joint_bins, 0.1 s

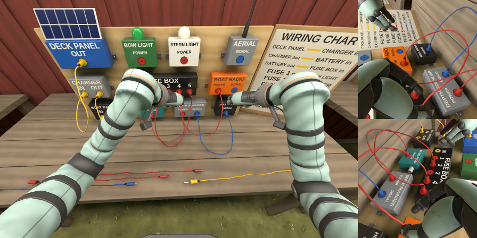R joints 44 33 3 121 87 -113 -15, 540 -212 264, 68 -17 -72, 25 97 1, 12, tips 12 22 105, 13 56 106, 6 36 62. L joints 61 19 -23 115 71 -117 10, 528 24 264, 63 18 -76, -26 96 1, 12, tips 14 -22 104, 13 -57 106, 6 -36 61. Torso joints 232. Base. Head 0 36. Camera 153 -1 561, 72 0 -70, 0 -100 0

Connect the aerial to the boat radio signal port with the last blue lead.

123 133 126 144 127 121 148 38 128 128 128 128 128 128 128 128 128 124 132 126 144 135 109 151 38 128 128 128 128 128 128 128 128 128 128 128 128 128 128 128
